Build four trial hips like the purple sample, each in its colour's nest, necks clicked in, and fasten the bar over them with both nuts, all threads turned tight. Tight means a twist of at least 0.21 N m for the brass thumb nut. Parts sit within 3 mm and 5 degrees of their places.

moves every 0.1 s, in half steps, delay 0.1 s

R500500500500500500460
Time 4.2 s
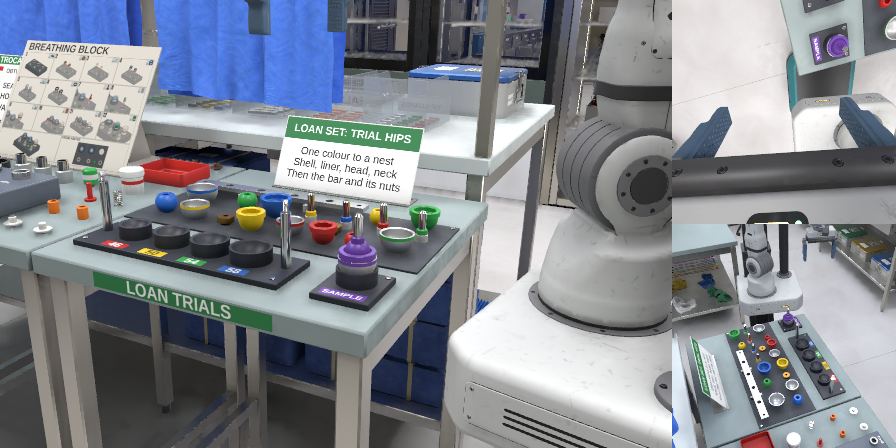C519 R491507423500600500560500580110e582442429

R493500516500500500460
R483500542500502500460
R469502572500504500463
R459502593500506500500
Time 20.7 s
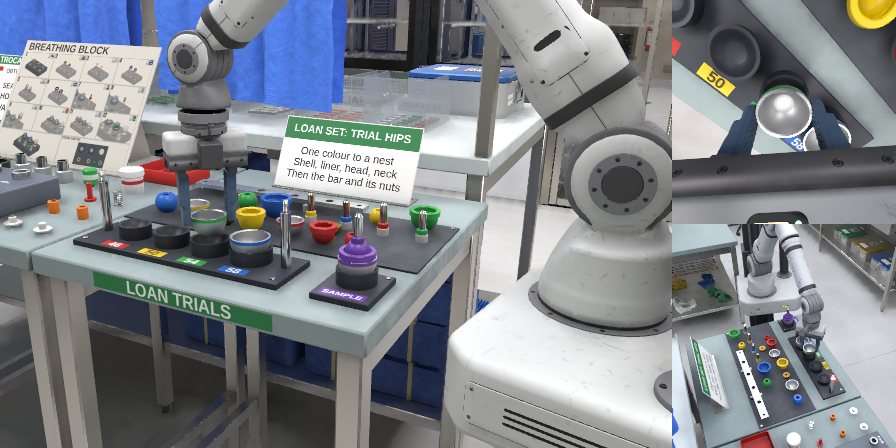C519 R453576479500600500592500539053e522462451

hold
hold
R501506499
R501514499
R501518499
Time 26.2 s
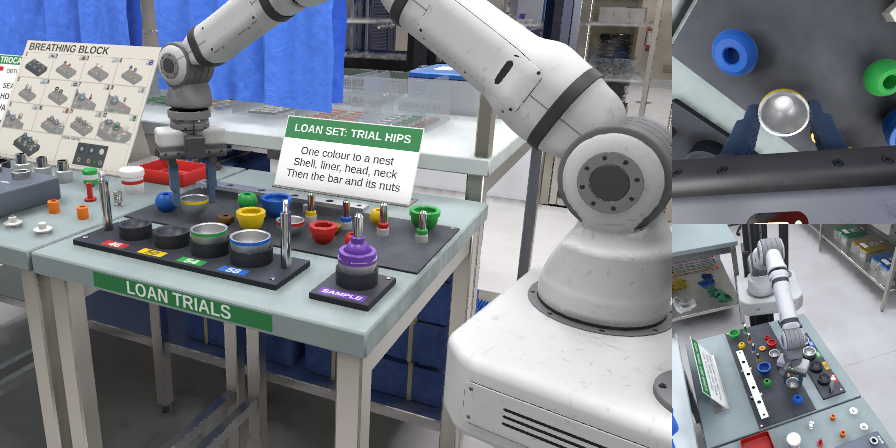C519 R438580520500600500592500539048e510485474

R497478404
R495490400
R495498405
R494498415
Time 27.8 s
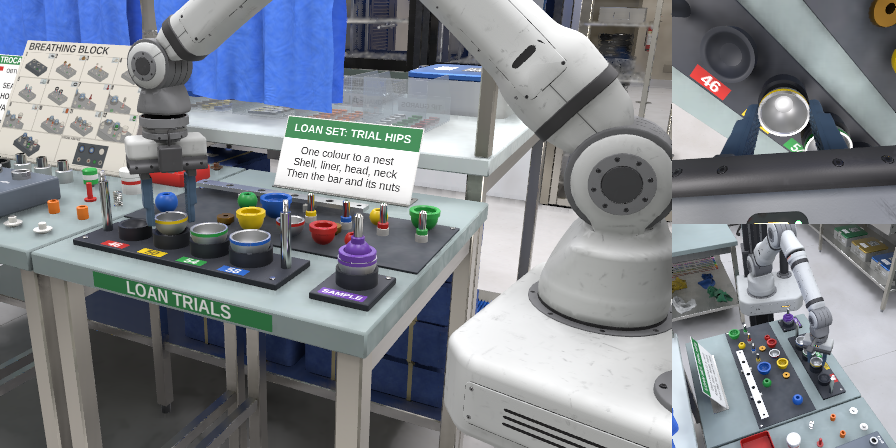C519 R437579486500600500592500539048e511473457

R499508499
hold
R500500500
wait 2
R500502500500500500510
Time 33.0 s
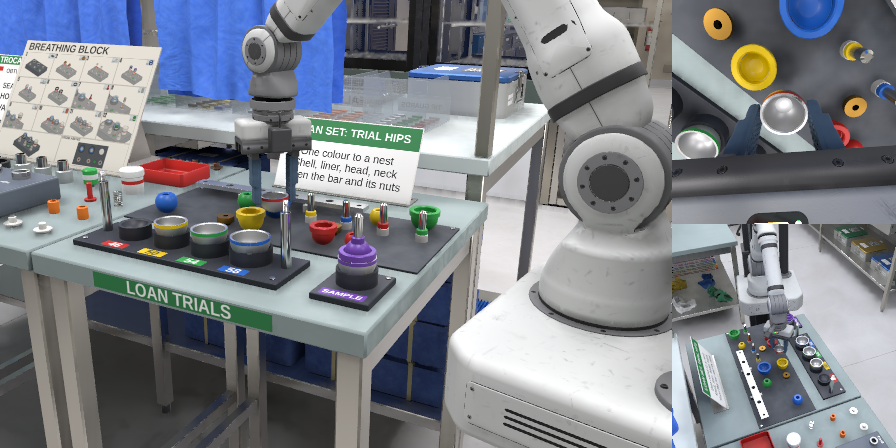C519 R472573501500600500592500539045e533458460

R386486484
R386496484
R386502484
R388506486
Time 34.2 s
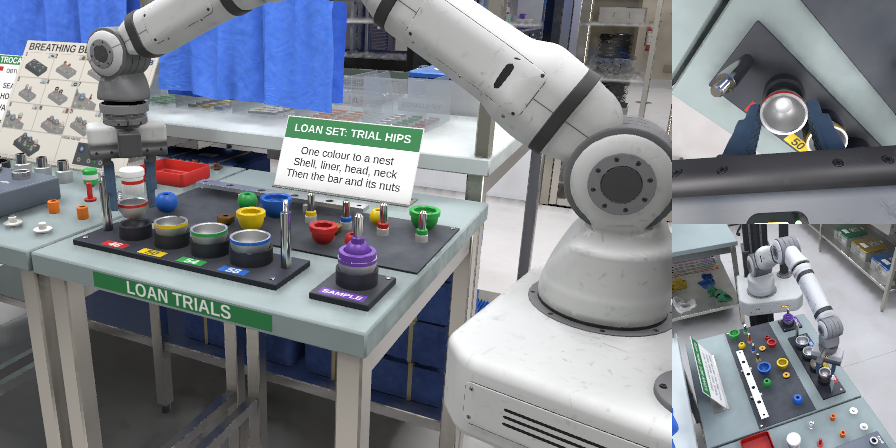C519 R421576494500600500592500539045e501486461

hold
hold
R501506499
R501514499
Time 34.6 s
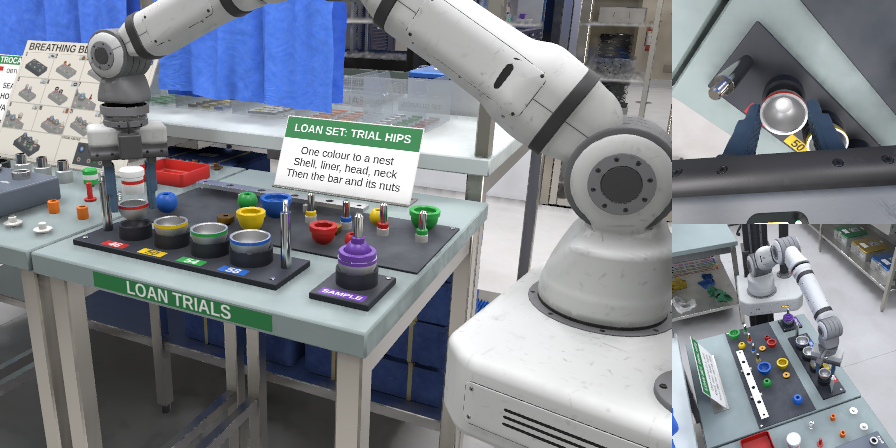C519 R421576495500600500592500539045e501487461

R500518500
R500516500
R500512500
R500510500
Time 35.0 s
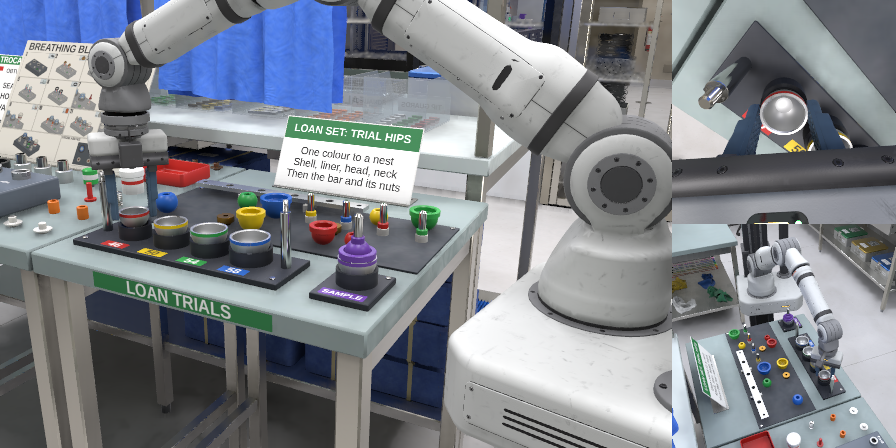C519 R421580494500600500592500539045e501488462

hold
hold
R500500500500500500510
R500500500500500500508
hold
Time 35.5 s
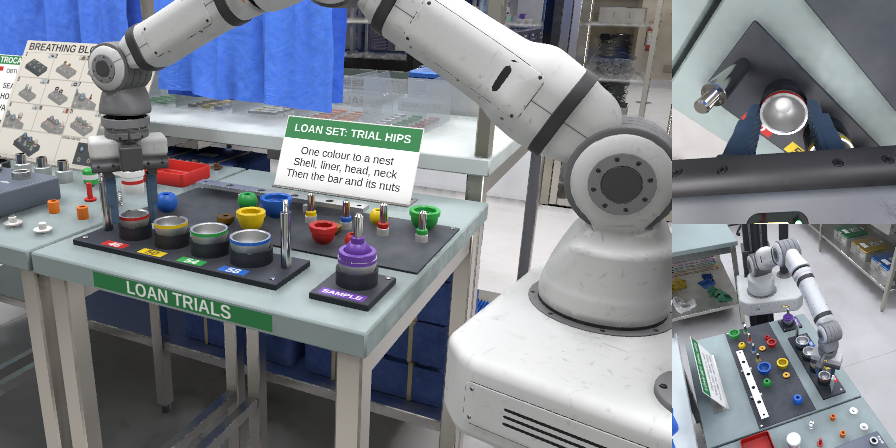C519 R421581494500600500592500539045e500488462

hold
hold
hold
R501476499500500500514
R507454504
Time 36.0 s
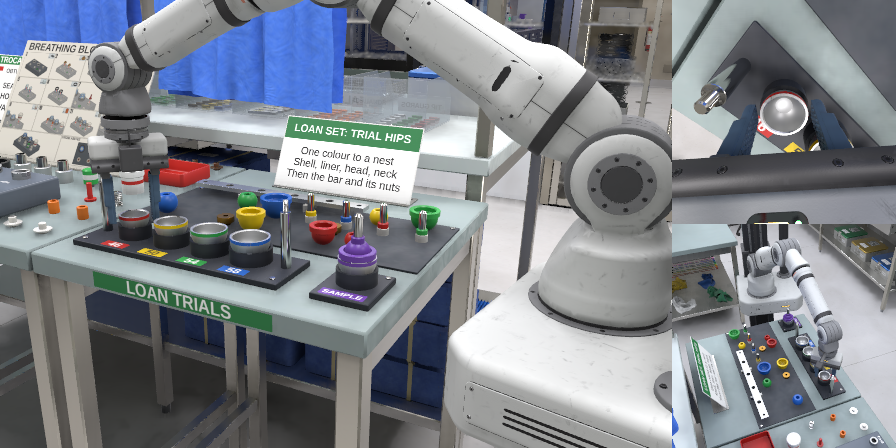C519 R421581494500600500592500539053e500488462

R532446519
R562458536
R582474549
R588488552
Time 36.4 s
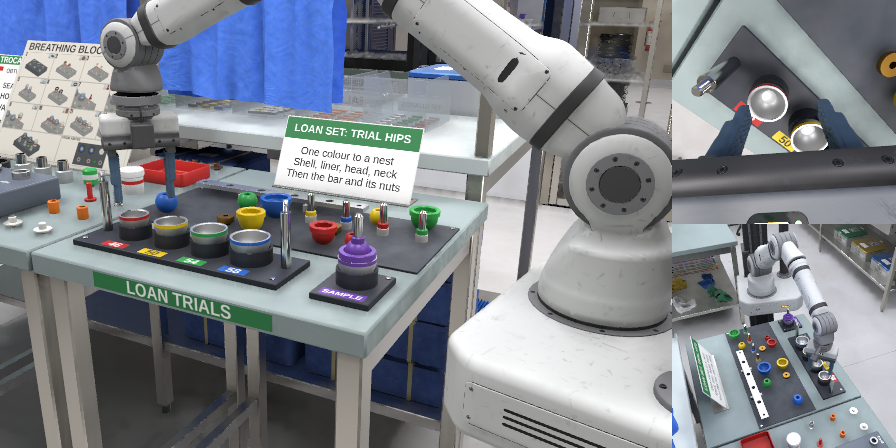C519 R427572498500600500592500539067e506481462

R590498553
R590500553
R590500553
R590500553
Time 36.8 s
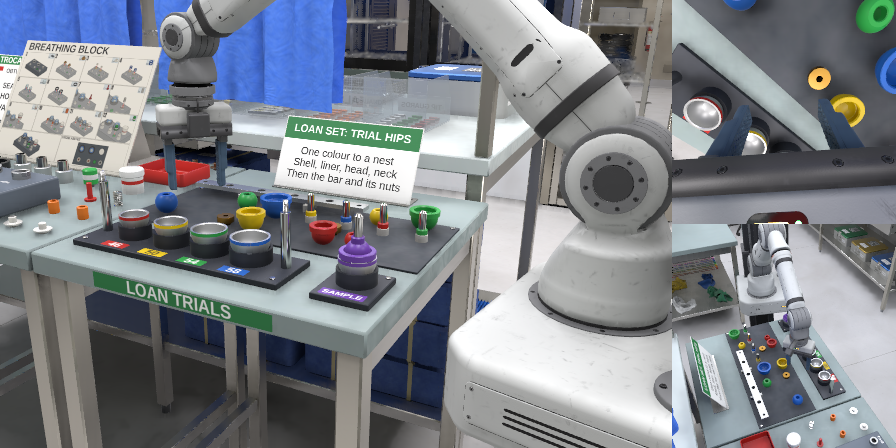C519 R446570509500600500592500539067e517472466

R591500552
R591500552
R581506548
R567514540
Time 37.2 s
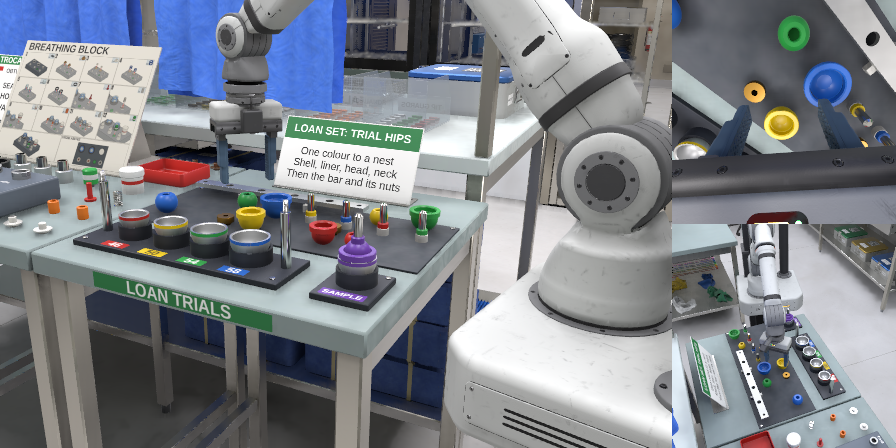C519 R465571520500600500592500539067e527466470

R539524523
R514530508
R500526500
R499518499
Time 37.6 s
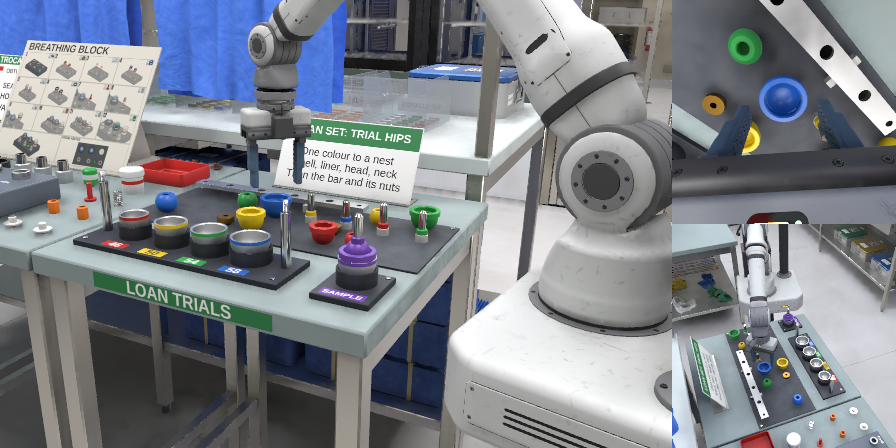C519 R474575526500600500592500539067e531466473

hold
hold
R500500500
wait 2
R500506500
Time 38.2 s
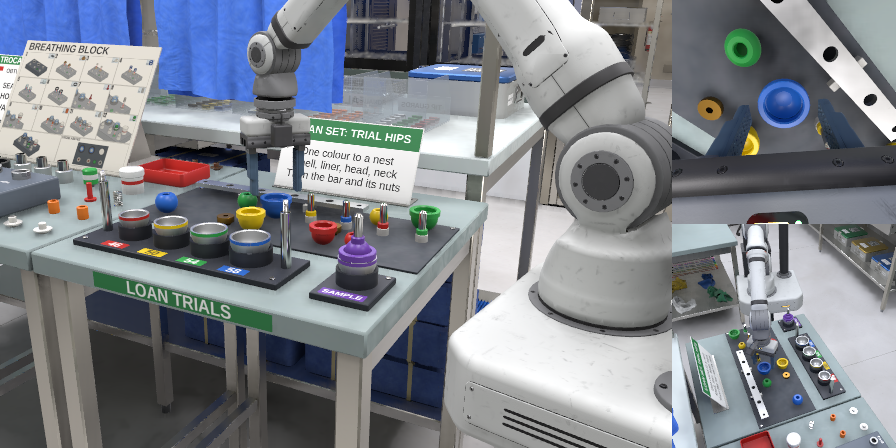C519 R473577525500600500592500539067e530467474

R500512500
R500516500
R500514500
R501510499
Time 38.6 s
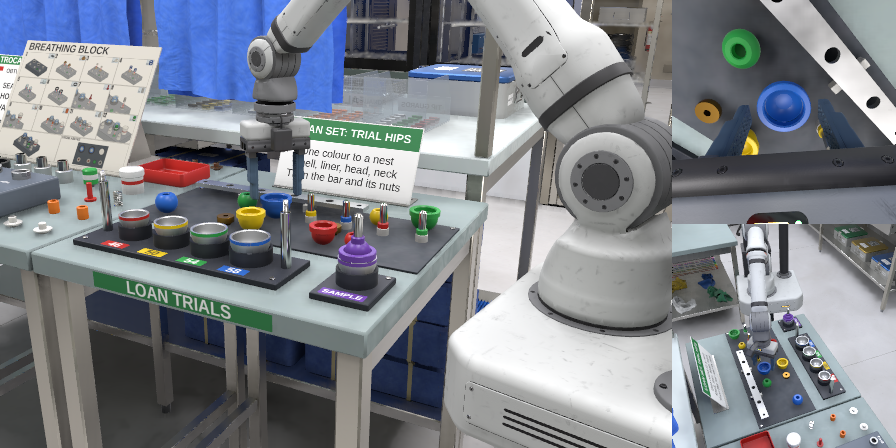C519 R473580526500600500592500539067e529468475

R501506499
R500504500
hold
R500500500500500500484
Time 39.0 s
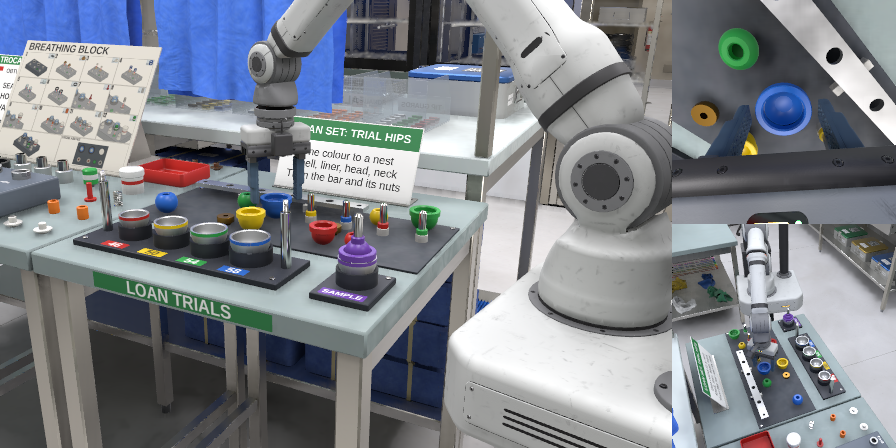C519 R474581525500600500592500539067e529468475

hold
hold
hold
hold
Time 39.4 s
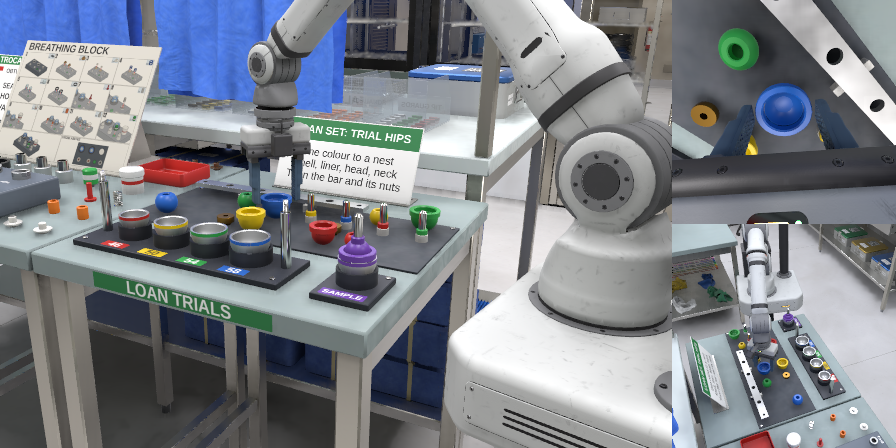C519 R474581525500600500592500539057e529468475

hold
hold
R500498500500500500496
hold
hold
R500500500
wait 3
R500476494
R499454483
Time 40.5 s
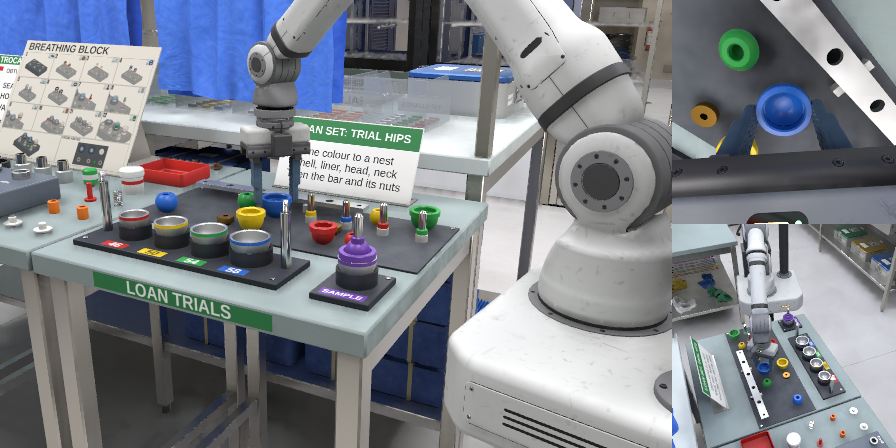C519 R473581525500600500592500539054e528468475

R497442456
R495446429
R492460408
R494476398
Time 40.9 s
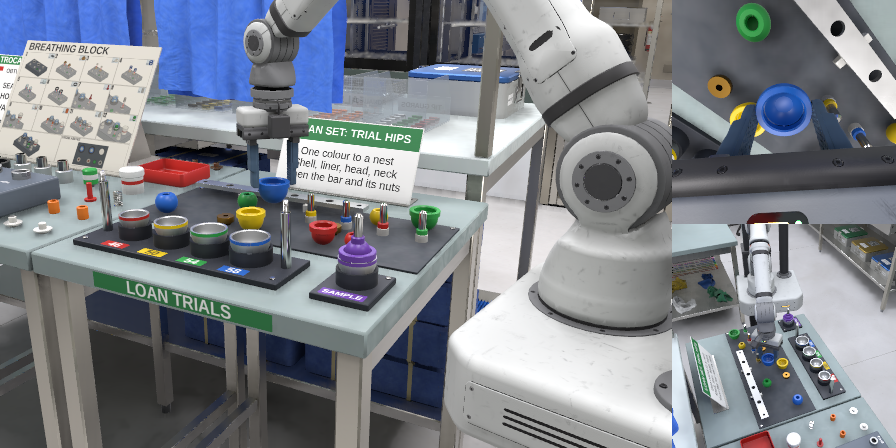C519 R473571517500600500592500539054e532462468

R493490396
R492496394
R491500396
R492502397
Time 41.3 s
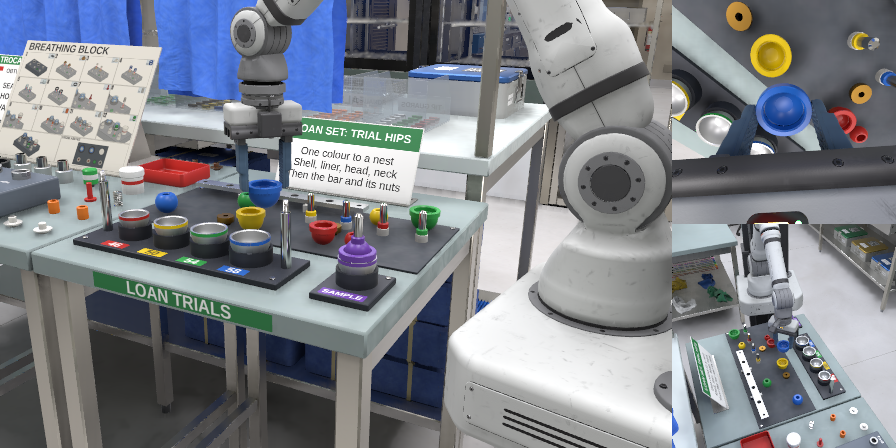C519 R471568496500600500592500539054e535456456

R492506405
R494506418499500501500
R495510441
R497512462
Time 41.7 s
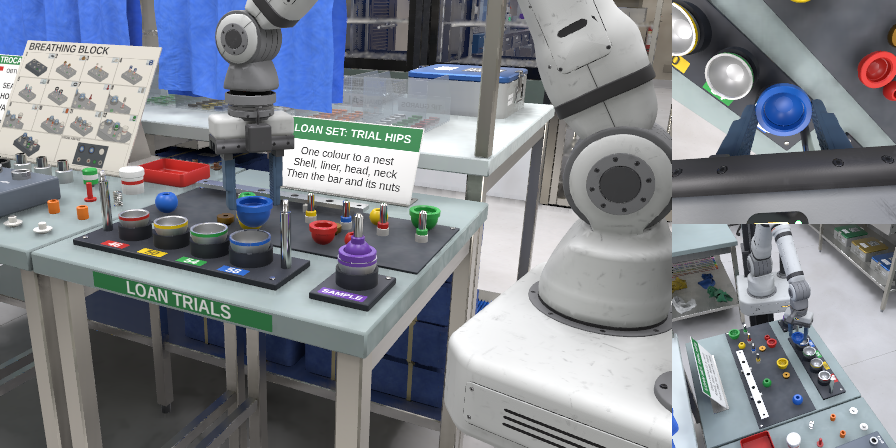C519 R470569476500600500592500539054e536453447

R498512482
R500512494
hold
R500502500
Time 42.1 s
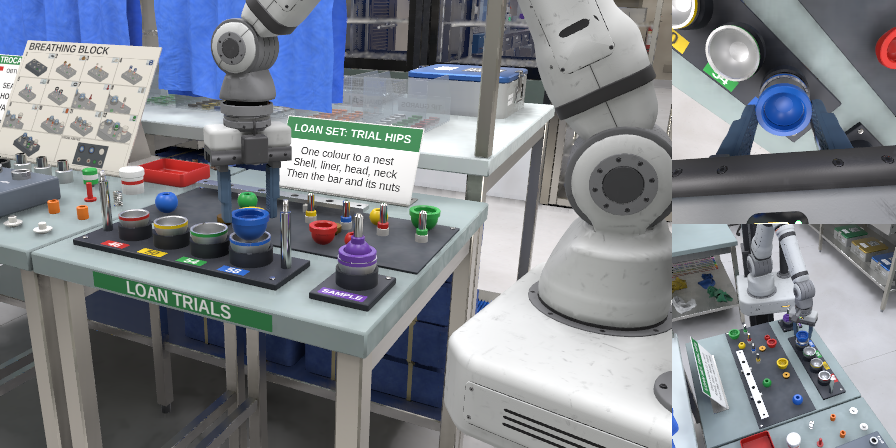C519 R470572471500600500592500539054e535453446

hold
hold
R501508499
R501518499
R501522499
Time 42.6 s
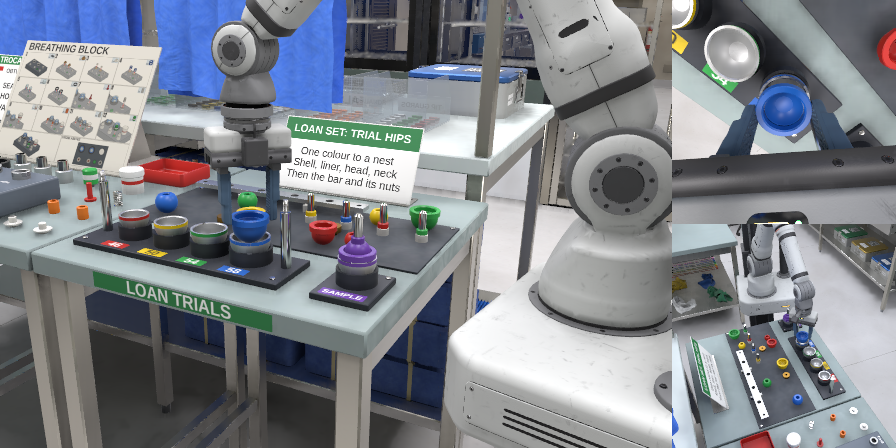C519 R470573471500600500592500539054e535454446

R500520500
R500514500
R501510501
R501506501
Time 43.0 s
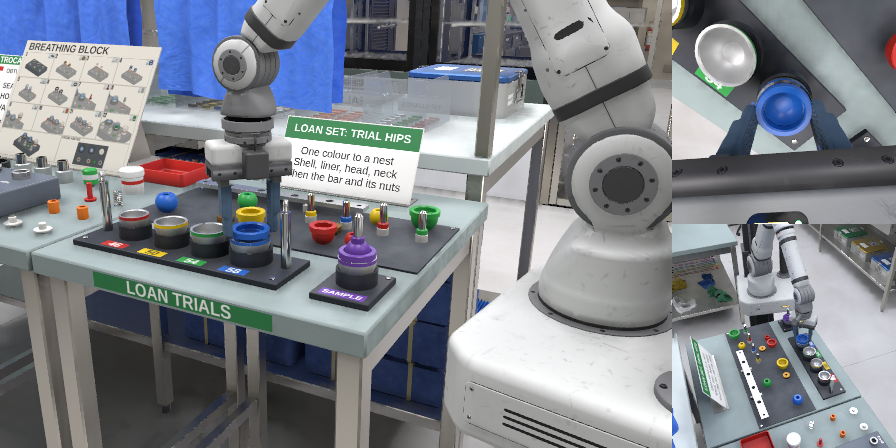C519 R470577471500600500592500539054e532455447

hold
hold
R501500499500500500510
R501500499500500500509
hold
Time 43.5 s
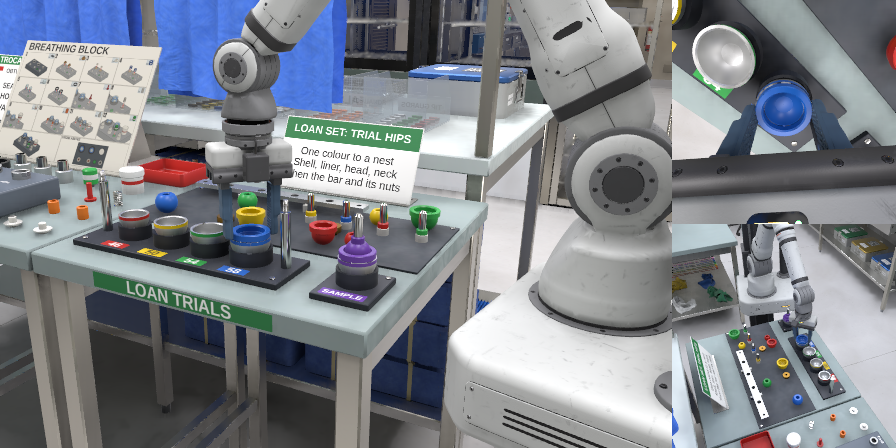C519 R470578471500600500592500539054e532455447

hold
hold
R500500500
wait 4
R501474501
R510452507
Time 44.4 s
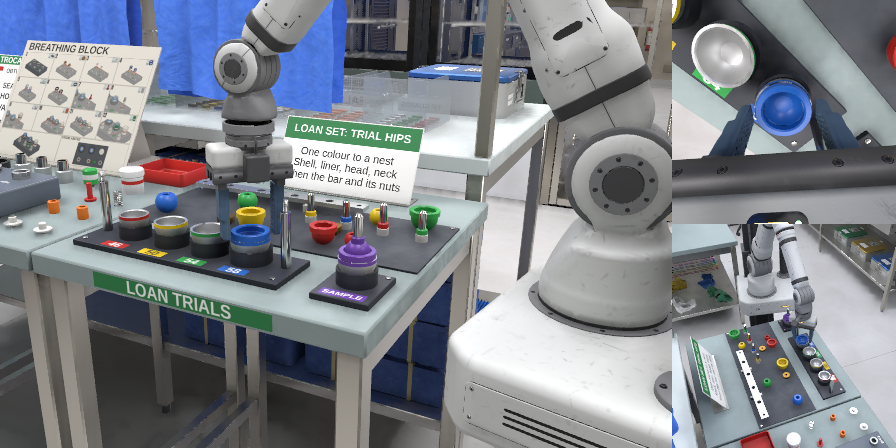C519 R470578471500600500592500539063e532455447

R540454524
R572474546
R590488556
R594496558
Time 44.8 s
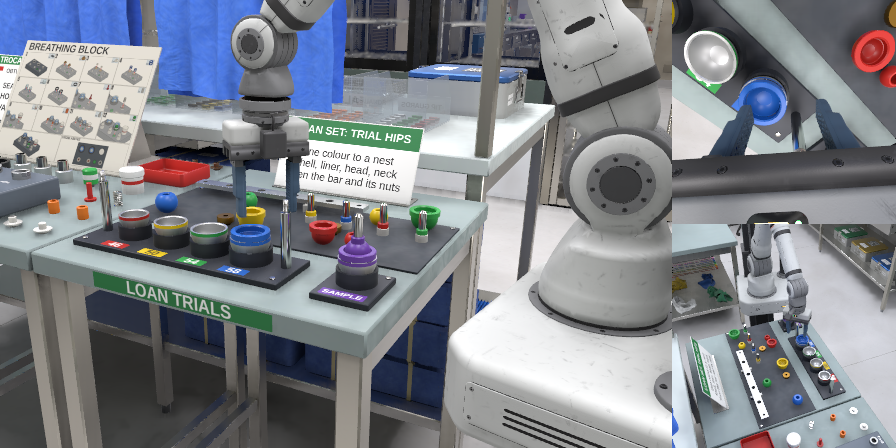C519 R478570476499600500592501539063e541451446

R597500557
R595500559501500499500
R595500559
R595500559
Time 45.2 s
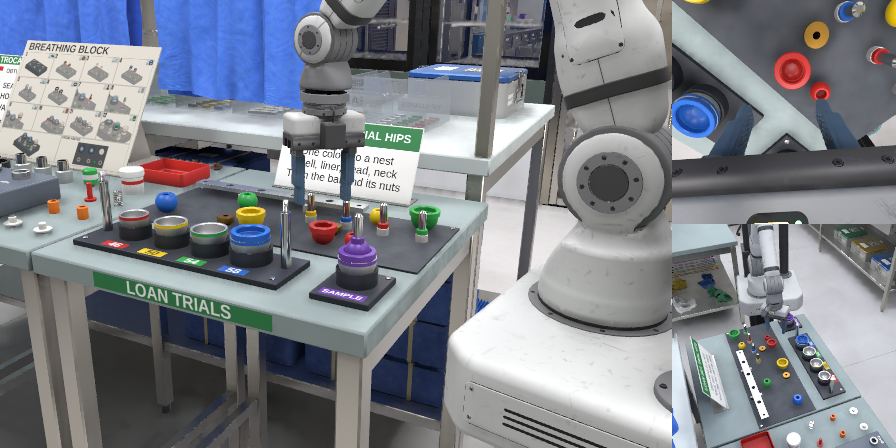C519 R497570487499600500592501539063e552447448

R595500559
R595500559
R595500559
R595502559
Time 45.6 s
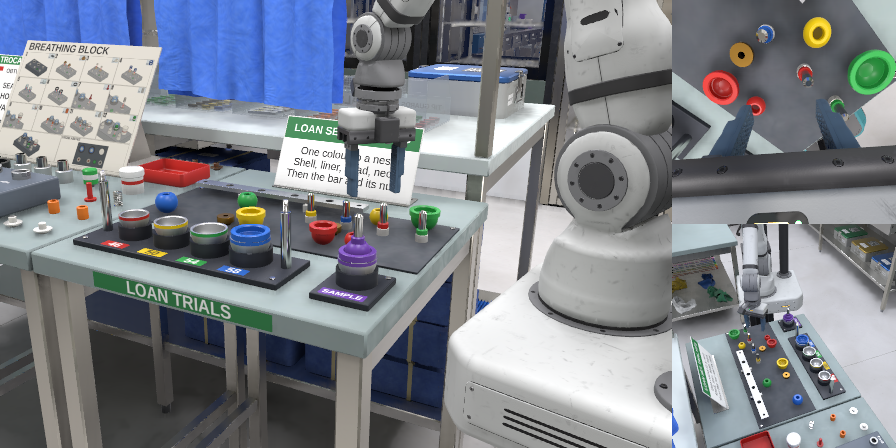C519 R517570499499600500592501539063e560446450

R590510553
R577522547
R546532529
R516536512
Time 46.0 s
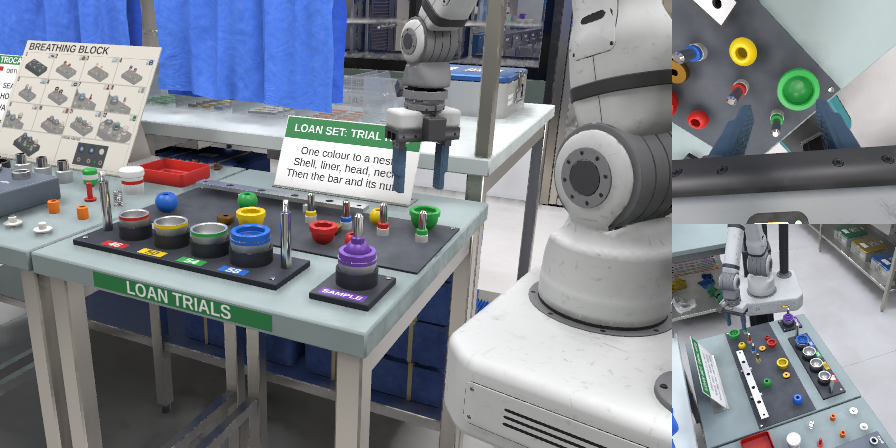C519 R535572510499600500592501539063e565446454

R501530501
R500520500
R500510500
hold
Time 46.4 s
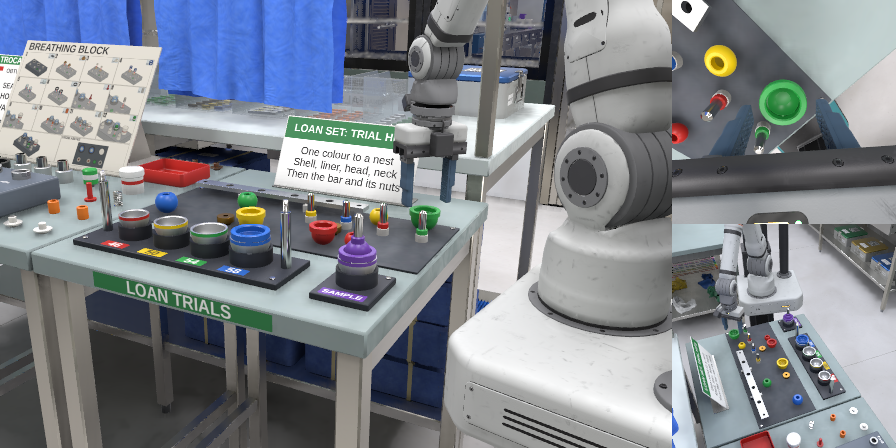C519 R537578512500600500592500539063e563448459

hold
hold
R500506500
R499512499
R499514499
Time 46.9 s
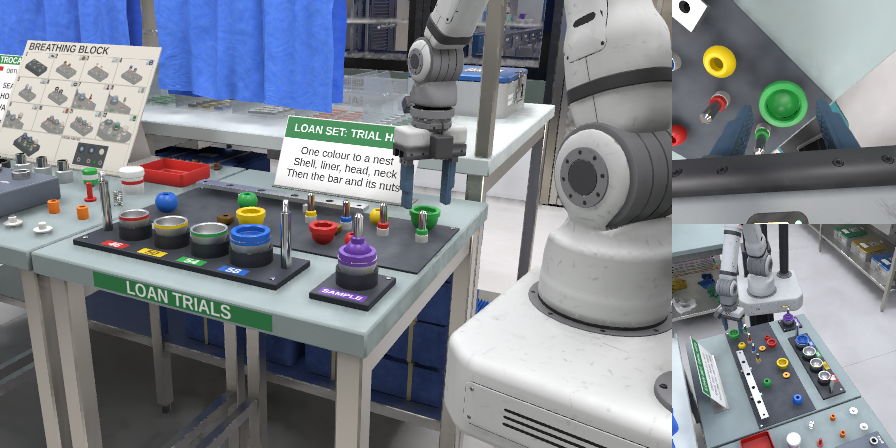C519 R537579512500600500592500539063e563448460

R499512499
R500510500
R500508500
hold
